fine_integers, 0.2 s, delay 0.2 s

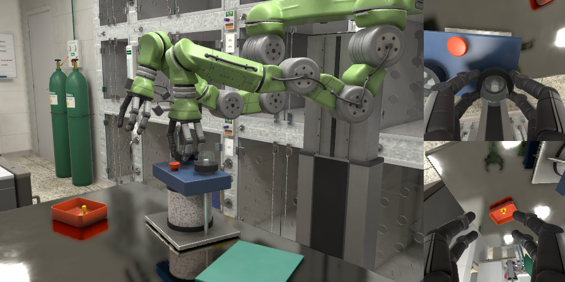R 552 -316 1138, 33 -8 -94, 24 97 0, 59, tips 18 -38 147, 18 37 147, -18 38 147, -18 -37 147. L 518 -99 1085, 0 0 -100, -19 -98 0, 42, tips 19 29 146, 18 -29 147, -18 -28 146, -18 28 146. Base. Camera 1164 696 1315, -67 -72 -19, -73 68 0
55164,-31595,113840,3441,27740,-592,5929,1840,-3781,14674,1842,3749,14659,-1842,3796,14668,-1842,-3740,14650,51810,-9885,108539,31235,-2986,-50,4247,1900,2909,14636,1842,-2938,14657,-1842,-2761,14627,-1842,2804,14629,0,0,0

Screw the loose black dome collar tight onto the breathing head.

55226,-31574,113814,3442,27746,-593,5978,1840,-3803,14677,1842,3785,14663,-1842,3755,14656,-1842,-3774,14654,51933,-9773,108562,30341,-8110,-85,4477,1910,3067,14657,1842,-3110,14666,-1842,-2927,14633,-1842,2964,14648,8,-3,-4
